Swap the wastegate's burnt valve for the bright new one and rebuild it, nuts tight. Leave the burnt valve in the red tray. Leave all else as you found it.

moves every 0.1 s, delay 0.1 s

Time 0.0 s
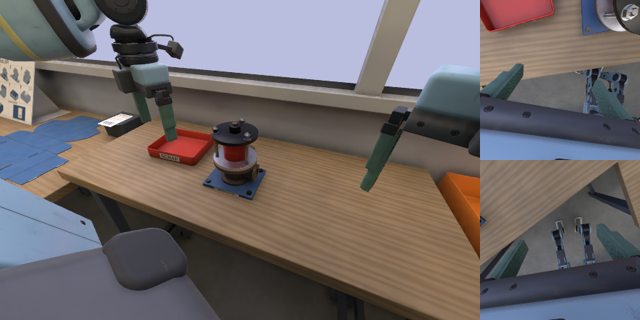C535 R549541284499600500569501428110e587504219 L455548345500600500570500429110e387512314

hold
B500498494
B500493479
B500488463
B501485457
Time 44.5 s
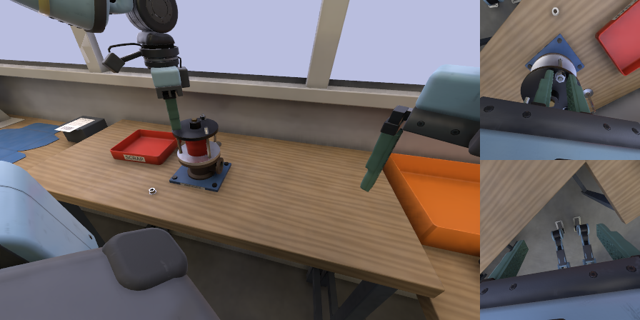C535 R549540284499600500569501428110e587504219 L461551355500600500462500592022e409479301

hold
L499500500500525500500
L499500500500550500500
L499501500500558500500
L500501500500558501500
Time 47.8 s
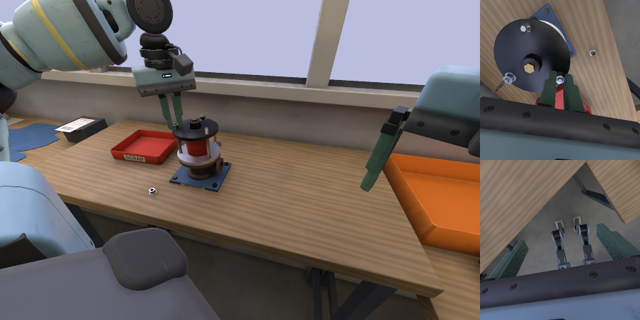C535 R549541284499600500569501428110e587504219 L461551355500600500427500431012e394517324

L500500500500441500500
L500500500500441500500
L500500500500441500500
L500499500500441500500
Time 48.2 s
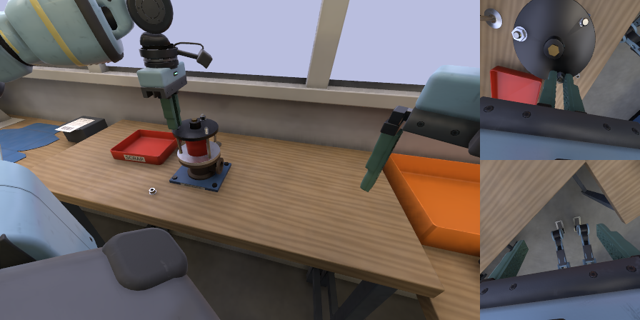C535 R549541284499600500569501428110e587504219 L461551355500600500509500400012e394512321

L500499500500442500500
L500499500500442500500e502481489
L500499500500441500500
L500499500500441500500
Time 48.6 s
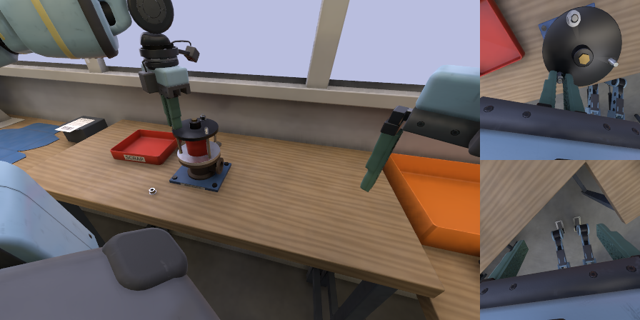C535 R549541284499600500569501428110e587504219 L461551355500600500583500445012e395505317

L500499500500441500500
L500499500501441500500
L500499500501442500500e510474484
L500499500500442500500
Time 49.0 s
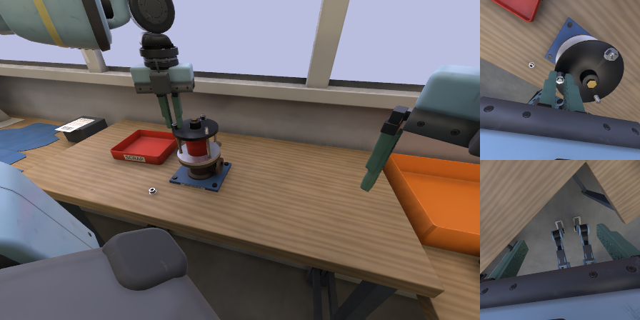C535 R549541284499600500569501428110e587504219 L461551355500600500595500531012e398495311

L500499500500441500500
L500499500500441500500
L500499500500442500500e520474482
L500499500500442500500
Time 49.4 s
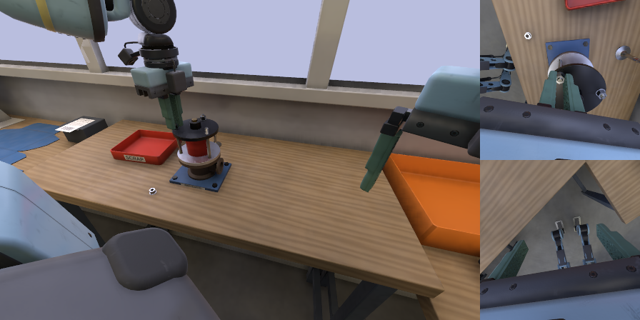C535 R549541284499600500569501428110e587504219 L461552355500600500535500594012e405484304

L500499500500444500500e508491493
L500499500500450500510e497503502
L500499500500469500500
L500499500501489500500
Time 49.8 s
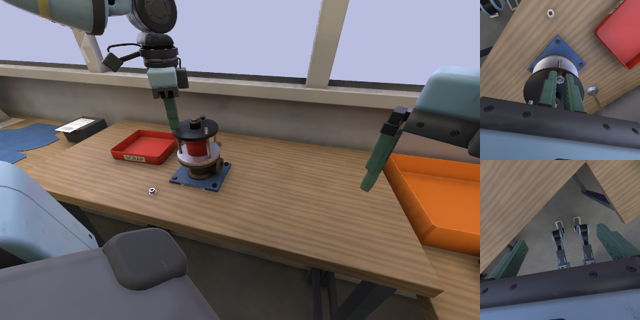C535 R549541284499600500569501428110e587504219 L461551355500600500459500591021e407481302

hold
L500500500500500500500
hold
hold
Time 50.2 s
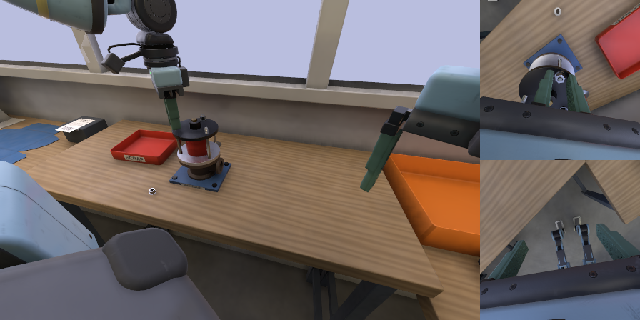C535 R549541284499600500569501428110e587504219 L461551355500600500455500589022e407481302

hold
L500500500500525500500
L499500500500550500500
L499501500500558500500
